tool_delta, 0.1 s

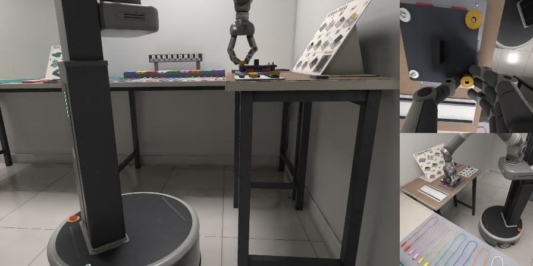R 196 -7 1303, 0 100 0, -100 0 6, 24, tips 0 -24 176, 30 15 176, 0 24 179, -30 14 176. Base. Camera 909, -1 26 97, 100 2 0

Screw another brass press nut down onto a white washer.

R501499501500500504485t500508496i500500500m500486496r500500500 B500500500
